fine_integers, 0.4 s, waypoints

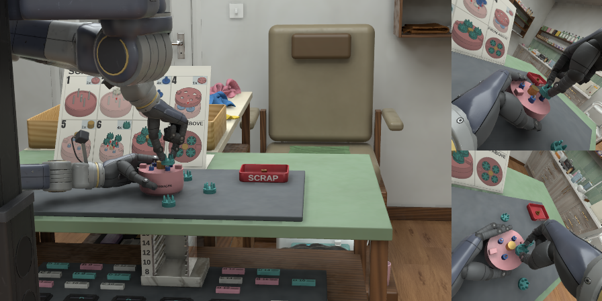R 516 -173 108, 1 -1 -100, 73 -68 1, 6, tips 15 34 124, 16 63 125, 6 45 62, -10 43 56, -22 42 51. L 534 -153 54, -12 -96 -25, -97 17 -20, 96, tips 14 9 123, 24 -107 124, 4 -103 126, -12 -102 123, -28 -97 106. Base. Camera -1136 -505 485, 97 12 -22, 12 -99 -1
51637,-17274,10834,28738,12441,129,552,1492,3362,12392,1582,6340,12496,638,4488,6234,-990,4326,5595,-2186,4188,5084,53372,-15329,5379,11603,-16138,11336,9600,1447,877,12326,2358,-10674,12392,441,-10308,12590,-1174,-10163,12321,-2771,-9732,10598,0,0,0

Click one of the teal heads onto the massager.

51710,-17189,9384,28751,12461,97,0,1751,4998,11897,1768,4871,12066,637,4481,6218,-1001,4351,5585,-2150,4188,5081,53446,-15328,4923,11728,-16058,11180,8350,1329,-132,12519,2015,-9827,12670,447,-8818,12687,-1113,-9710,12378,-2808,-9851,10494,1,4,1
